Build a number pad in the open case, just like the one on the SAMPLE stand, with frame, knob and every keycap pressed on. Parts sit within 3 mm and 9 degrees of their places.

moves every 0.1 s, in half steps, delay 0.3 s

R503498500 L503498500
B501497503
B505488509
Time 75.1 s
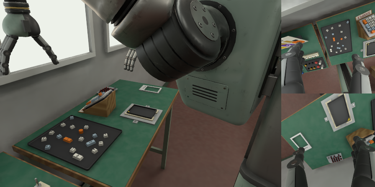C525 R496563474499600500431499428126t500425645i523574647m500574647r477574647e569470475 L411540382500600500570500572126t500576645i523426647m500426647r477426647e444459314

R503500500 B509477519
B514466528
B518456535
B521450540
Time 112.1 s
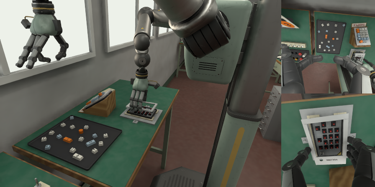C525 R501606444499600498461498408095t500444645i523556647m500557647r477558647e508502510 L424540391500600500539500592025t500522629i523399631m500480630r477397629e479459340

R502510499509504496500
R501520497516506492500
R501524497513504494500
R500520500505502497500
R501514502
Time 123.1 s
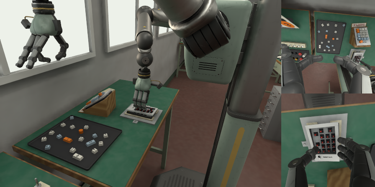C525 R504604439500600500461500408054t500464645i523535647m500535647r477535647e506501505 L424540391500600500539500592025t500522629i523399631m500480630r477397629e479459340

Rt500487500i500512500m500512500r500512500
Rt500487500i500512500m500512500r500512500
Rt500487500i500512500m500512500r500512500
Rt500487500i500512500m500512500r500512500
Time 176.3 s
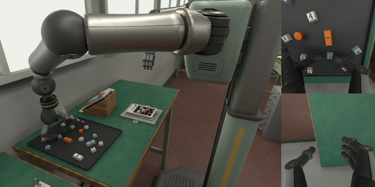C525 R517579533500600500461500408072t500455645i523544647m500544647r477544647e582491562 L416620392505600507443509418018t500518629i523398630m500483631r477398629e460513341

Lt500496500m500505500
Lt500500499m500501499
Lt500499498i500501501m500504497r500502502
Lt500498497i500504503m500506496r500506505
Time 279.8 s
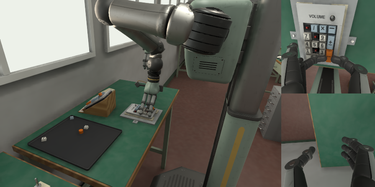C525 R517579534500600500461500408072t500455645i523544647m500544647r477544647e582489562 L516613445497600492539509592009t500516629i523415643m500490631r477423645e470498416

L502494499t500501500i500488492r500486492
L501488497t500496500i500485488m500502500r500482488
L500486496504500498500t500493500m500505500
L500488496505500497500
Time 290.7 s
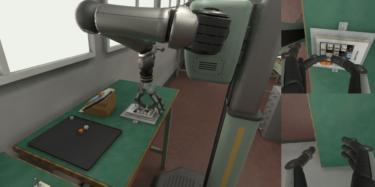C525 R517579534500600500461500408072t500455645i523544647m500544647r477544647e582490562 L511610437508600497408509538008t500516629i523422645m500490631r477422645e459504394

L501512497t500496498m500506497
L501508497t500499499m500502499
L501504497t500501500m500499500
L501502497
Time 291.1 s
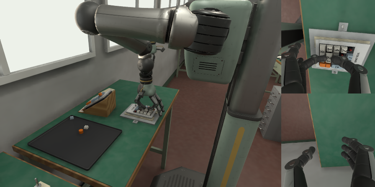C525 R517579534500600500461500408072t500455645i523544647m500544647r477544647e582490562 L510612437508600497408509538008t500516629i523422645m500490631r477422645e459505394

Lt500502500m500498500
Lt500503500i500491495m500495500r500491495
Lt500502500i500486492r500483491
L501494497t500501500i500486492r500485491
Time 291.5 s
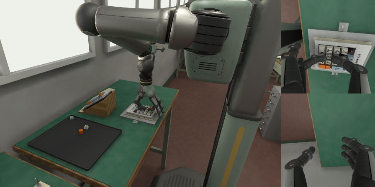C525 R517579534500600500461500408072t500455645i523544647m500544647r477544647e582490562 L510613437508600497408509538010t500516629i523422645m500489631r477422645e459506394

L501490497t500496500i500482488m500503500r500483488
L503488496502500504500t500493500m500505500
L505488497503500505500i500491493m500505500
L504490498503502505500m500505500
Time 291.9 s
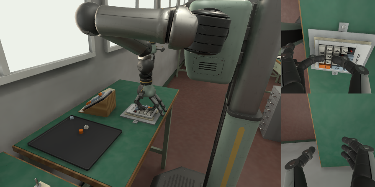C525 R517579534500600500461500408072t500455645i523544647m500544647r477544647e582490562 L510613437508600497408509538016t500518629i523409638m500485631r477407637e459506394

L501496497t500496500m500505500
Lt500497500m500505500
Lt500496499m500505499
Lt500495499
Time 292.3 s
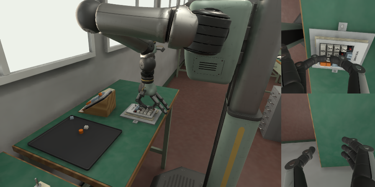C525 R517579534500600500461500408072t500455645i523544647m500544647r477544647e582490562 L511611437505600498408505539004t500512629i523398629m500491631r477398630e460504395

Lt500499499
L501502497t500499498i500502502m500504498r500503503
L502508499t500499499i500504503r500505505
L502512499t500498499i500505504r500506505
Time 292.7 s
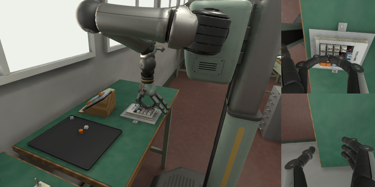C525 R517579534500600500461500408072t500455645i523544647m500544647r477544647e582490562 L511611437505600498408505539000t500509629i523398629m500494631r477398629e460504395

L501514497t500498499i500504503r500504503
L501516497i500506504
L502518499500500500500i500506504
L503518496t500497499i500506504m500506497r500498498
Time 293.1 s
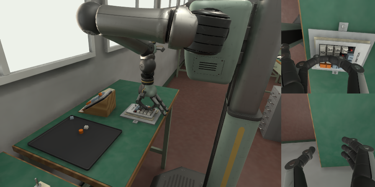C525 R517579534500600500461500408072t500455645i523544647m500544647r477544647e582490562 L511613437505600498408505539000t500509629i523402633m500495631r477404635e460505395

Li500506504r500500499
Li500507504m500507498r500501501
Li500507504r500501501
Li500507504
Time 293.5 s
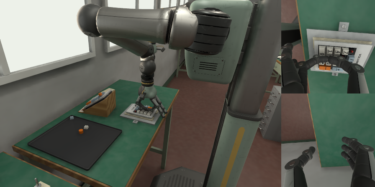C525 R517579533500600500461500408072t500455645i523544647m500544647r477544647e582490562 L511615437504600498408505539000t500508627i523408637m500495629r477408638e460507396

L501498497499498498500t500499501i500503502m500504499r500499499
L498472496499496498500t500505502i500493496m500497501r500496497
L487434495500480500500t500511503i500487491m500488501r500492494
L471396494500454500500t500513501i500487491m500485501r500491493e496422446
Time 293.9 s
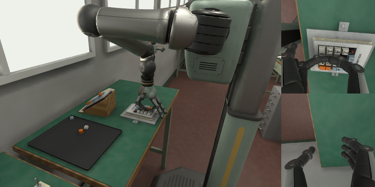C525 R517579534500600500461500408072t500455645i523544647m500544647r477544647e582490562 L511614437505600498408505539000t500508627i523416642m500495629r477410640e460507396

L449386492500438500500i500489492
L426394490500434500500i500494496
L405410489499432498500i500496497r500496496
L389428488499430498500t500501500i500497497e508454412
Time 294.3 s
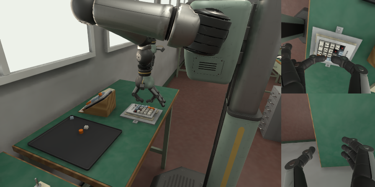C525 R517579534500600500461500408072t500455645i523544647m500544647r477544647e582490562 L506598437505600499402505517016t500518629i523405634m500484630r477406636e459497389

L381448485502432499500e516456428
L377462485502434499500r500495496e512474438
L375478486500434500500e504498458
L370494486500432500500i500500501e498514474
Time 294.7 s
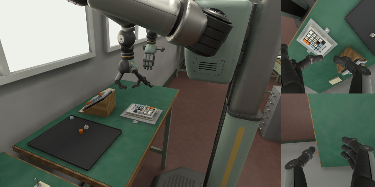C525 R517579533500600500461500408072t500455645i523544647m500544647r477544647e582490562 L484581434506600502406507466024t500522629i523399630m500480631r477406636e460485369

L370510486501432502500r500496497e494522487
L373524487501434502500i500500501r500496497e490530498
L379540486501434502500r500496496e487538511
L387556487501434502500r500496497e485548519
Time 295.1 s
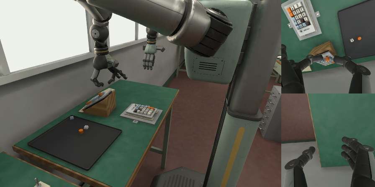C525 R517579534500600500461500408072t500455645i523544647m500544647r477544647e582490562 L456578432506600505434508425025t500522629i523397629m500480631r477403634e461483358

L396572488501434502500i500499499r500496496e484554526
L409590491501434502500r500496496e484568530
L431600496502438504500r500498498e485580529
L454604498502442504500
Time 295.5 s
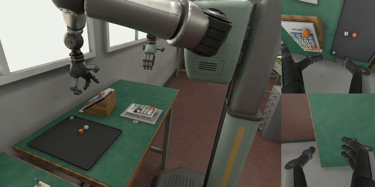C525 R517579533500600500461500408072t500455645i523544647m500544647r477544647e582490562 L430588429503600507479508403025t500522629i523399631m500480631r477400631e459491359

L477588498502452504500
L493562499502468504500
L501534502501482502500
hold
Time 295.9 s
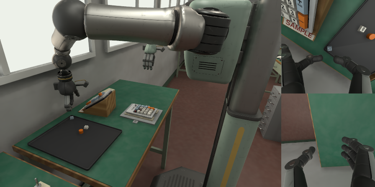C525 R517579533500600500461500408072t500455645i523544647m500544647r477544647e582490562 L416609428499600508524508403025t500522629i523399631m500480631r477397629e456506365

hold
L504500498
hold
L502506499
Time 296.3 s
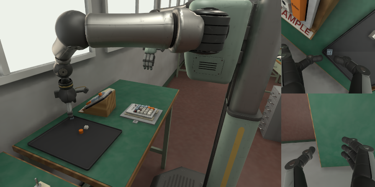C525 R517579533500600500461500408072t500455645i523544647m500544647r477544647e582490562 L415615428497600508536508407025t500522629i523399631m500480631r477397629e456512367

L503518501
L503526501t500496500m500504500
L502520499t500495500m500505500
L502510499m500505500
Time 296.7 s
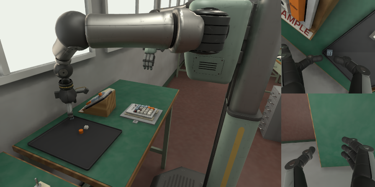C525 R517579533500600500461500408072t500455645i523544647m500544647r477544647e582490562 L415616428497600508535508407025t500522629i523399631m500480631r477397629e456513367

Lt500496500m500505500
Lt500497500m500505500
Lt500497500m500505500
Lt500497500m500505500
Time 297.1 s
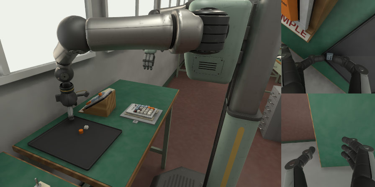C525 R517579533500600500461500408072t500455645i523544647m500544647r477544647e582490562 L415621428497600508535508407016t500518629i523399631m500484631r477397629e456515368

L501500497t500496500m500505500
Lt500500499m500502499
Lt500498498i500501500m500505497r500503503
Li500503503m500506496r500506505
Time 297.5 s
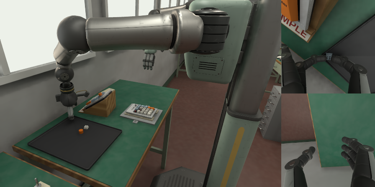C525 R517579533500600500461500408072t500455645i523544647m500544647r477544647e582490562 L415620428497600508535508407009t500516630i523399631m500489631r477397629e456515368

Lt500496498i500505504m500507497r500506505
Lt500495498i500505504m500507497r500506505
L501498497i500506504m500507496r500506505
L501492497i500507505r500506505
L503476496501502502500i500506504r500507505
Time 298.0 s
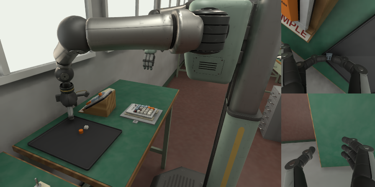C525 R517579534500600500461500408072t500455645i523544647m500544647r477544647e582490562 L415621428497600508535508407009t500516629i523403634m500489631r477402633e456516368

L506454499501508502500i500507504
L513418500500530500500e501444493
L523388502499554498500i500505503r500503502
L539380503500566500500i500505503r500503502
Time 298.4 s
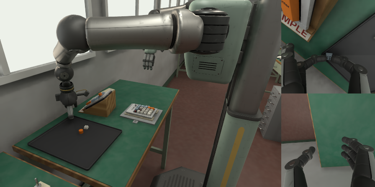C525 R517579534500600500461500408072t500455645i523544647m500544647r477544647e582490562 L415619428497600508535509407009t500516630i523410639m500489631r477408638e456514367

L557388503499568498500
L574400506499568498500
L588412508499568498500e516438488
L603428510499568498500e519436493
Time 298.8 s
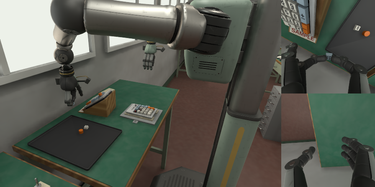C525 R517579533500600500461500408072t500455645i523544647m500544647r477544647e582489562 L420598429499600509501509400009t500516630i523416643m500489631r477412641e457500362

L613444512499568498500e521436501
L620464513499566498500e516452510
L625484514499568498500e509470518
L625506514499568498500e502486528
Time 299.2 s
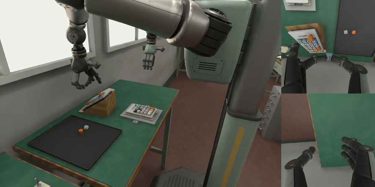C525 R517579533500600500461500408072t500455645i523544647m500544647r477544647e582490562 L439578431504600508452509413009t500516630i523419644m500489631r477414642e460486358

L621524514499566498500e497498539
L616546514499568498500e492510553
L605562511499568498500e489526563
L589582510499566498500e482550569
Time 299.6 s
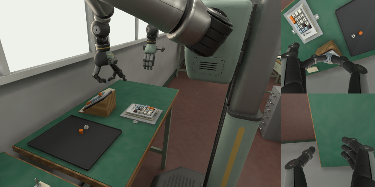C525 R517579533500600500461500408072t500455645i523544647m500544647r477544647e582490562 L461574434506600505419508442009t500516630i523419644m500489631r477414642e463478360

L573596509499566498500
L551600504501562497500
L532594502502554499500
L517572498500540500500
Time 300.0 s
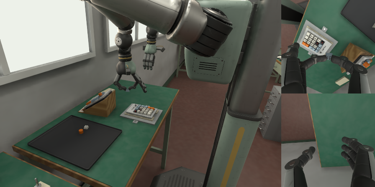C525 R517579534500600500461500408072t500455645i523544647m500544647r477544647e582490562 L488588437508600500400508494009t500516630i523419644m500489631r477414642e460484374

L505544497500524500500
L501520497503512501500
L501504497
hold
